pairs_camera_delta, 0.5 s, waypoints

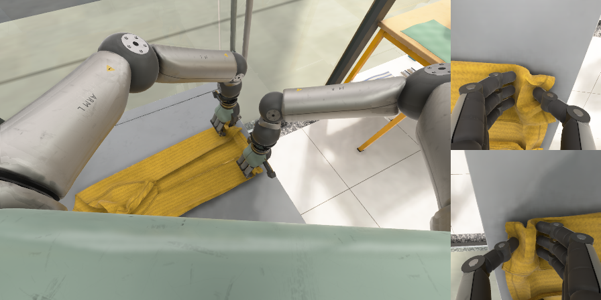R 102 62 752, -4 48 88, -88 40 -26, 25, tips 0 -19 142, 23 24 145, 0 24 145, -23 23 146. L 5 -95 835, -4 47 88, 88 -41 25, 26, tips 0 20 142, 23 -23 145, 0 -24 145, -23 -24 145. Base. Head 3 62. Camera 713, 0 -47 -88

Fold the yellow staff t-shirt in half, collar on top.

R: position x=-3 y=+3 z=+0 rotation rx=-0.1 ry=-0.1 rz=+0.2 grip=-16 thumb thumb_x=+0 thumb_y=+8 thumb_z=-1 index index_x=+0 index_y=-8 index_z=+0 middle middle_x=+0 middle_y=-9 middle_z=-1 ring ring_x=+0 ring_y=-9 ring_z=-1 | L: position x=-4 y=+3 z=+0 grip=-17 thumb thumb_x=+0 thumb_y=-8 thumb_z=+0 index index_x=+0 index_y=+8 index_z=+0 middle middle_x=+0 middle_y=+9 middle_z=+0 ring ring_x=+0 ring_y=+9 ring_z=+0 | base forward=+0 left=+0 turn_left=+0.0
